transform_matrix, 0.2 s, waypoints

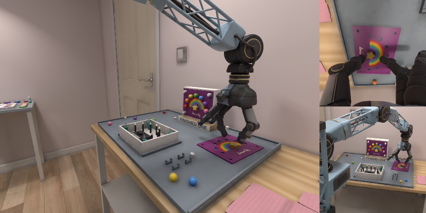R 953 -193 69, -1 1 -100, -13 99 1, 39, tips 0 -33 176, 30 122 159, 0 30 178, -30 119 162. Camera 521 -548 280, 39 90 -22, 92 -40 -1
matrix: -0.991 -0.133 -0.012 0.953 -0.133 0.991 0.009 -0.193 0.011 0.011 -1.000 0.069; gripper: 0.039; thumb: 0.000 -0.033 0.176; index: 0.030 0.122 0.159; middle: 0.000 0.030 0.178; ring: -0.030 0.119 0.162

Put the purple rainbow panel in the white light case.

matrix: -0.991 -0.133 -0.004 0.958 -0.133 0.991 0.006 -0.195 0.003 0.006 -1.000 0.064; gripper: 0.040; index: 0.030 0.126 0.156; middle: 0.000 0.031 0.178; ring: -0.030 0.124 0.156
